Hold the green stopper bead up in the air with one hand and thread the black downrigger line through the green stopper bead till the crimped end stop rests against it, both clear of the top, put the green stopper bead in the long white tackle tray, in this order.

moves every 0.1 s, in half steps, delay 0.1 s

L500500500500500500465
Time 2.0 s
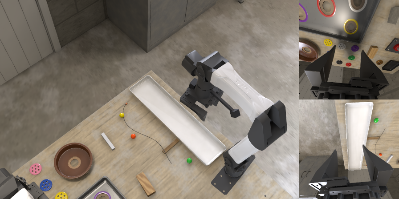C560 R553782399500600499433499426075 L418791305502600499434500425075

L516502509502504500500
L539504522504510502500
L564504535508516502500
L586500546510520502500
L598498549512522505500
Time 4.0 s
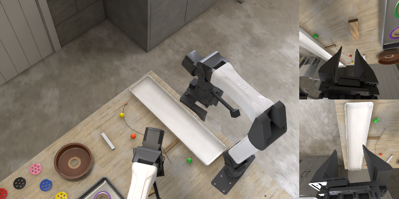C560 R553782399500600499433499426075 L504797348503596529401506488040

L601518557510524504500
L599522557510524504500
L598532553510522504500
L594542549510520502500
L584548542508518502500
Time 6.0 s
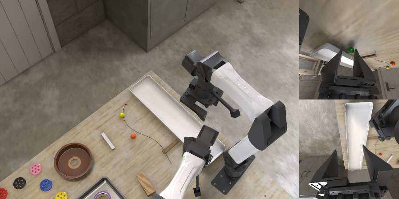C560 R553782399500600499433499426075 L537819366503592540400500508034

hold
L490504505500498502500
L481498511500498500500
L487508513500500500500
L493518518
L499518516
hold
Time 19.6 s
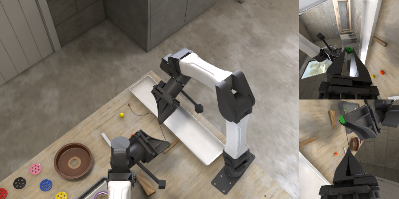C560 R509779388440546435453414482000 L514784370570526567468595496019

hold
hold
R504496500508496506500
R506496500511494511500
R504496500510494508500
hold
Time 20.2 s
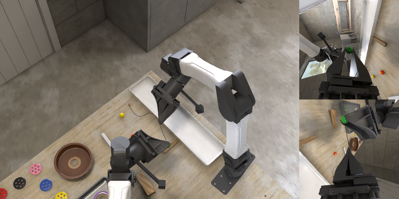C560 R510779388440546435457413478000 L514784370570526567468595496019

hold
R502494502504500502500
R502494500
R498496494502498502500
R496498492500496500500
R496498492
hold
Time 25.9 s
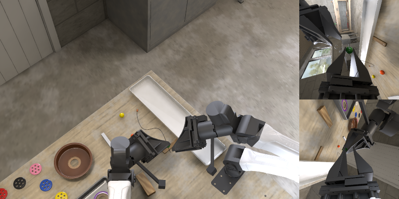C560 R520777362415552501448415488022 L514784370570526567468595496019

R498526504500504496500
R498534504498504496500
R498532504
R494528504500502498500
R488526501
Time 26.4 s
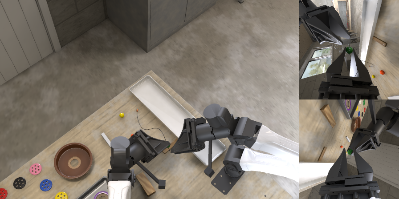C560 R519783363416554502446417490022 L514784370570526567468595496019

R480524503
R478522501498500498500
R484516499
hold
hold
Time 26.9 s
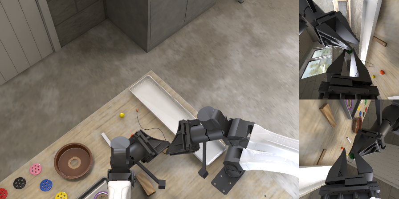C560 R516787363416555502445417490022 L514784370570526567468595496019

hold
R496502504502500502500
R492500506504498504500
hold
R496504502500498502500
R498504504
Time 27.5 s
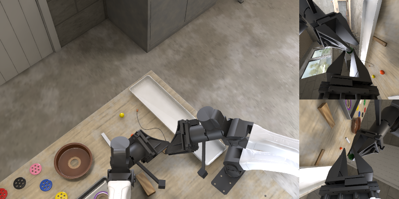C560 R515786363416553502447416488022 L514784370570526567468595496019

hold
hold
R498504504502500500478
hold
hold
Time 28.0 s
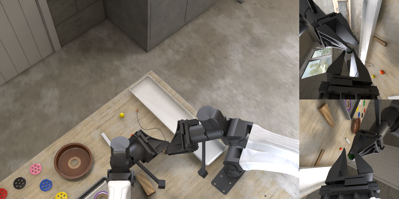C560 R515787363415553501447416488003 L514784370570526567468595496019

hold
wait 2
R500502500
R503500488500502502500
R505500476
R508498466
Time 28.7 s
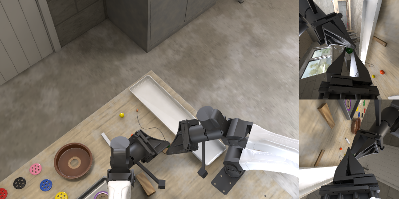C560 R515786363415552502448415488000 L514784370570526567468595496019

R510500466500502500500
R507502478
hold
hold
hold
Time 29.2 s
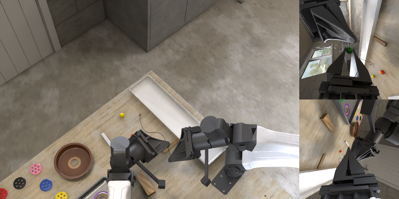C560 R516785356414551502449415488000 L514784370570526567468595496019

hold
hold
hold
hold
hold
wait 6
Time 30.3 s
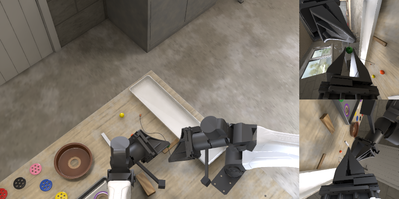C560 R516785356414551502449415488000 L514784370570526567468595496019

hold
hold
hold
hold
hold
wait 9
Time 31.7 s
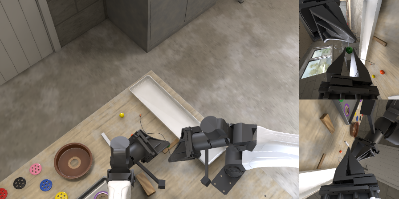C560 R516785356414551502449415488000 L514784370570526567468595496019

hold
hold
hold
hold
hold
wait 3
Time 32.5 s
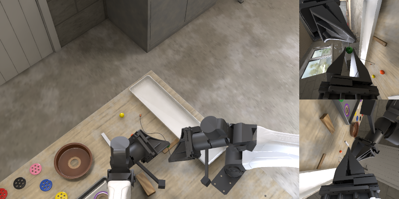C560 R516785356414551502449415488000 L514784370570526567468595496019

hold
hold
hold
hold
hold
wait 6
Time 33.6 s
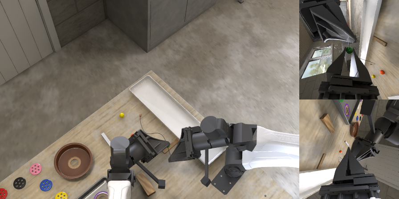C560 R516785356414551502449415488000 L514784370570526567468595496019

hold
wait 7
R502500504498508500500 L500504508488500495500
R502498506496512500500 L497506516480500491500
R502496504494514498500 L495508522473498487500
R502488502496514500500 L495510522469498482500
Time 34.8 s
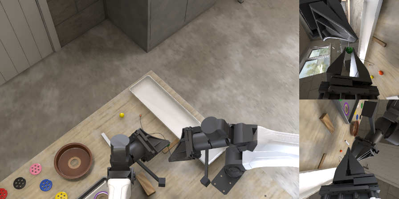C560 R516785357414551504448415492000 L513784372570529565471595489019

R500478496496512500500 L495508522467496482500
R500468494496512502500 L495508524467496482500
R500462494496512504500 L493506526467496482500
R500460494496514502500 L493508526465494480500
R500454494496514502500 L491510526463494480500
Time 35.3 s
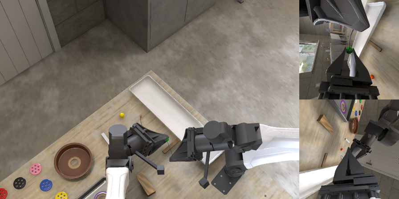C560 R517781355415552510448415499000 L513785377572535560483592466019

R500448494496512502500 L491512526461494480500
R496442496494512502500 L489512527461492480500
R494434496494512502500 L487514527461490480500
R490422500494510504500 L483520529459490482500
R490418509494510504500 L483520527459490482500
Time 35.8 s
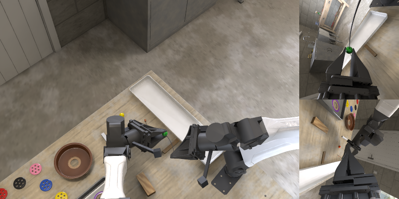C560 R516770355417553518448415508000 L511786383575540552500579438019

R487416519494510502500 L485518525461490482500
R485416529494512502500 L487516523461490482500
R480418537494512502500 L489514523461490482500
R480420541496510500500 L489512521463490482500
R480422547496510500500 L489512519465490482500
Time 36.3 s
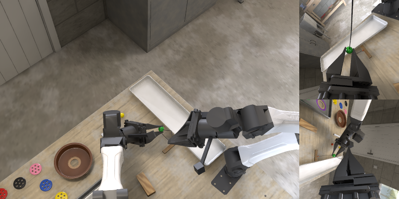C560 R512749361418552524450415517000 L508789389578546543517551416019

R479424551496510502500 L487514517465490482500
R477432559496510502500 L487516515465492484500
R471438563496510500500 L487516513467492486500
R469444563496510500500 L487516513471492487500
R471450555496510500500 L490514509475492489500
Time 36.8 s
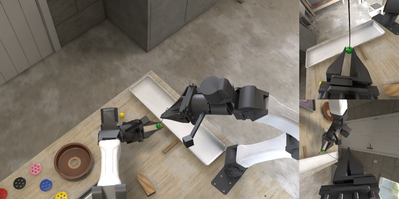C560 R506732375421553530453416525000 L506791392580547536528524407019

R482458533496508502500 L492512508484496491500
R491464512498506502500
R496472500
R498478500 L498506502496498498500
hold
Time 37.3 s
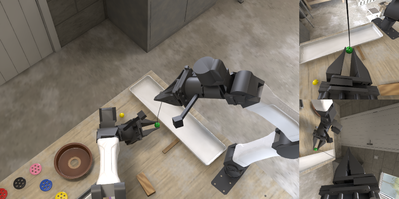C560 R503724381423554534455416530000 L505792393581547534531515406019

hold
hold
hold
hold
hold
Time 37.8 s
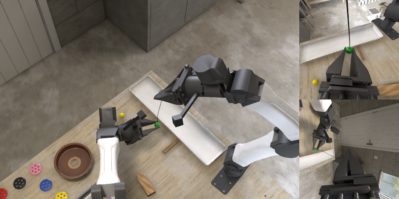C560 R503724381423554534455416530000 L505792393581547534531514406019

hold
hold
hold
hold
hold
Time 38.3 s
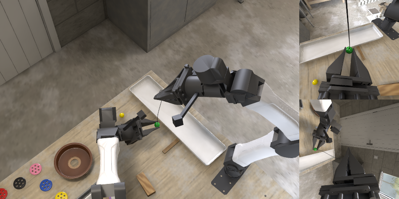C560 R503724381423554534455416530000 L505792393581547534531514406019

hold
hold
hold
hold
hold
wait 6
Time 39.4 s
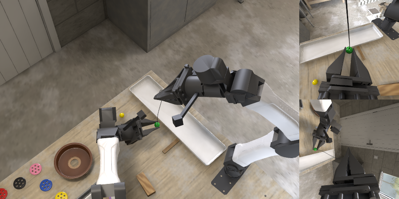C560 R503724381423554534455416530000 L505792393581547534531514406019

hold
hold
hold
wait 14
R498482498
R498470496
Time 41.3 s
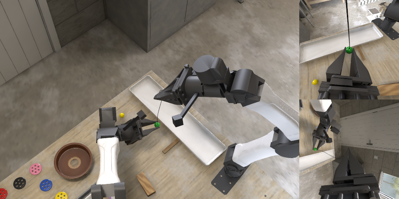C560 R503724381423554534455416530000 L505792393581547534531514406019

R500468494
R502476494
R500478496
R498478498
hold
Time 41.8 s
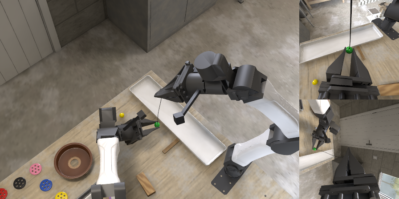C560 R503718380423554533454416530000 L505792393581547534531514406019

hold
hold
R498486500
hold
hold
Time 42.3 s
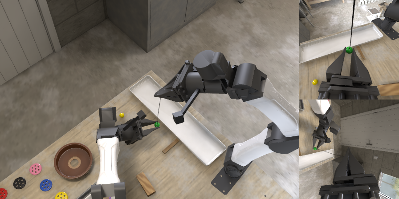C560 R503718380423555533453417530000 L505792393581547534531514406019

hold
hold
hold
hold
hold
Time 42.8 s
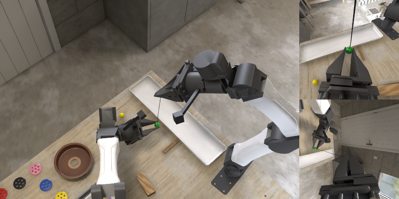C560 R503718380423555533453417530000 L505792393581547534531514406019

hold
hold
hold
hold
hold
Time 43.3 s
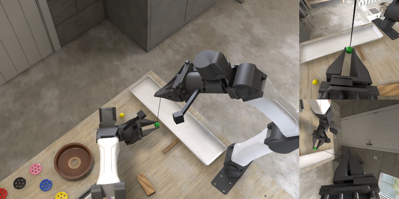C560 R503718380423555533453417530000 L505792393581547534531514406019

hold
hold
hold
hold
hold
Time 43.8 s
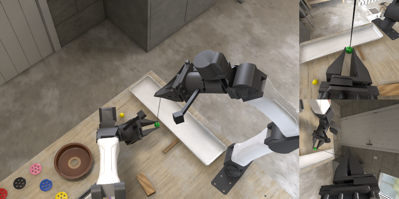C560 R503718380423555533453417530000 L505792393581547534531514406019

hold
hold
hold
hold
hold
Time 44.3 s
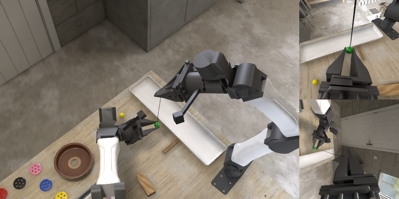C560 R503718380423555533453417530000 L505792393581547534531514406019

hold
hold
hold
hold
hold
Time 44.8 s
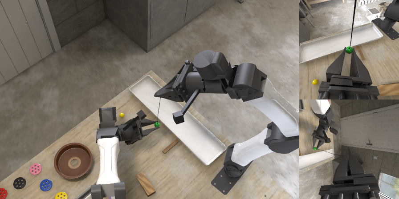C560 R503718380423555533453417530000 L505792393581547534531514406019

hold
hold
hold
hold
hold
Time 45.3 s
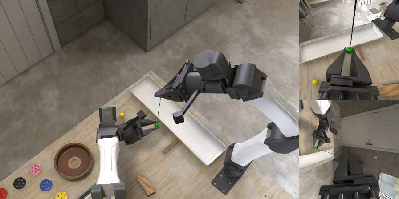C560 R503718380423555533453417530000 L505792393581547534531514406019

hold
hold
hold
hold
hold
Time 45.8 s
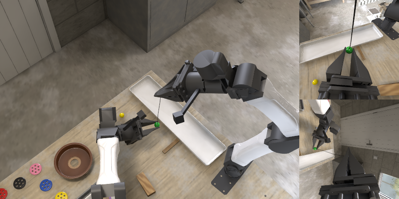C560 R503718380423555533453417530000 L505792393581547534531514406019

hold
hold
hold
hold
hold
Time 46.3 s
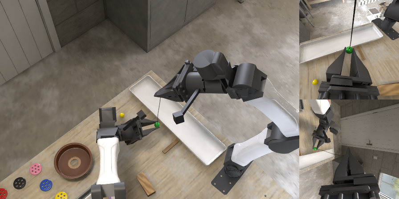C560 R503718380423555533453417530000 L505792393581547534531514406019

hold
hold
hold
hold
hold
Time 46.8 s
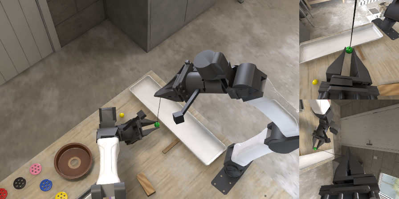C560 R503718380423555533453417530000 L505792393581547534531514406019

hold
hold
hold
hold
hold
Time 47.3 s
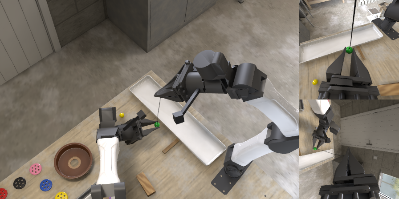C560 R503718380423555533453417530000 L505792393581547534531514406019

hold
hold
hold
hold
hold
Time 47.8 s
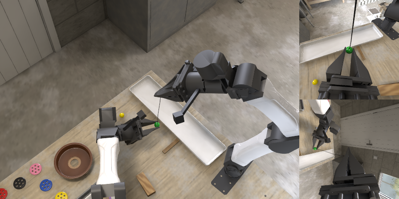C560 R503718380423555533453417530000 L505792393581547534531514406019

hold
hold
hold
hold
hold
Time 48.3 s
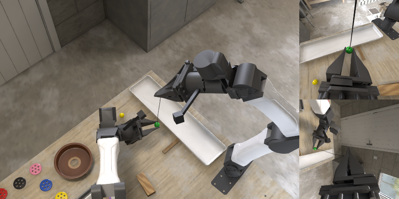C560 R503718380423555533453417530000 L505792393581547534531514406019

hold
hold
hold
hold
hold
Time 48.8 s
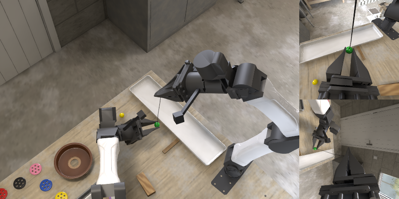C560 R503718380423555533453417530000 L505792393581547534531514406019

hold
hold
hold
hold
hold
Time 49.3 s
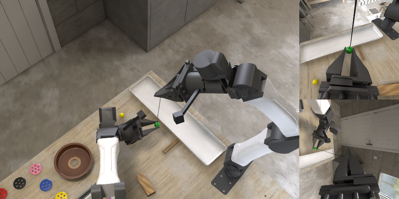C560 R503718380423555533453417530000 L505792393581547534531514406019

hold
hold
hold
hold
hold
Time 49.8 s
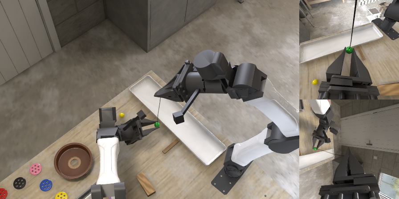C560 R503718380423555533453417530000 L505792393581547534531514406019

hold
hold
hold
hold
hold
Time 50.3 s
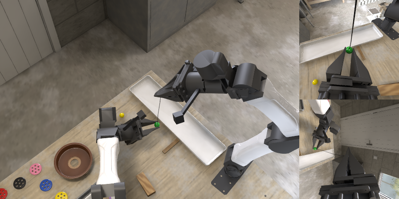C560 R503718380423555533453417530000 L505792393581547534531514406019

hold
hold
hold
hold
hold
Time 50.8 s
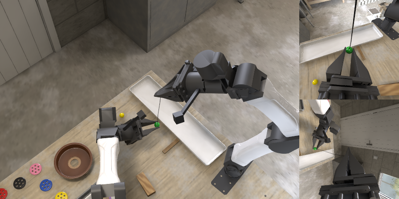C560 R503718380423555533453417530000 L505792393581547534531514406019

hold
hold
hold
hold
R498484498
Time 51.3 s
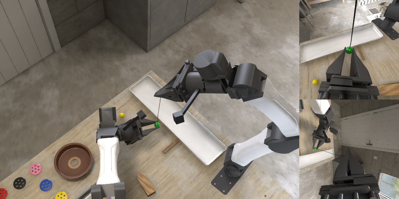C560 R503718380423555533453417530000 L505792393581547534531514406019

R498478498
hold
hold
hold
hold
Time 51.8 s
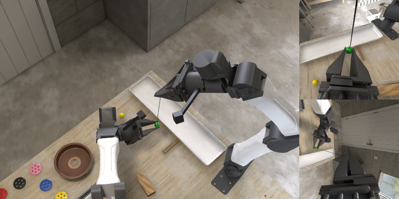C560 R503717380424556533452418530000 L505792393582547534531514406019

hold
hold
hold
hold
hold
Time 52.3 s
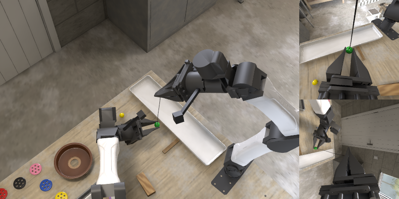C560 R503717380424556533452418530000 L505792393582547534531514406019

hold
hold
hold
hold
hold
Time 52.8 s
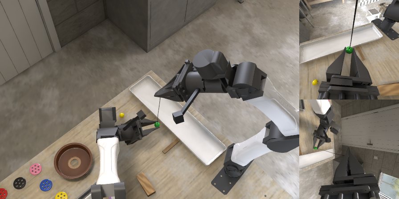C560 R503717380424556533452418530000 L505792393582547534531514406019

hold
hold
hold
hold
hold
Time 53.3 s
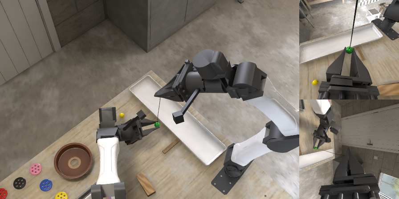C560 R503717380424556533452418530000 L505792393582547534531514406019

hold
hold
hold
hold
hold
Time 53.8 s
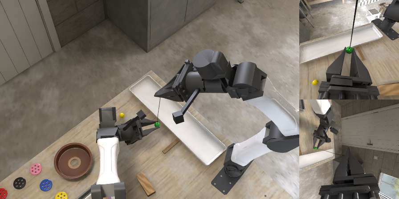C560 R503717380424556533452418530000 L505792393582547534531514406019

hold
hold
hold
hold
hold
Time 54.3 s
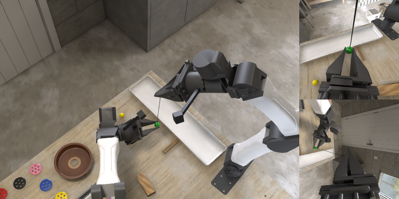C560 R503717380424556533452418530000 L505792393582547534531514406019

hold
hold
hold
hold
hold
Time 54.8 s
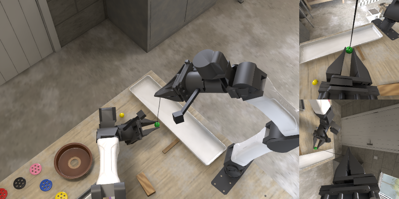C560 R503717380424556533452418530000 L505792393582547534531514406019

hold
hold
hold
hold
hold
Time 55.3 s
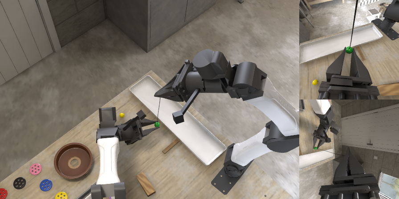C560 R503717380424556533452418530000 L505792393582547534531514406019

hold
hold
hold
hold
hold
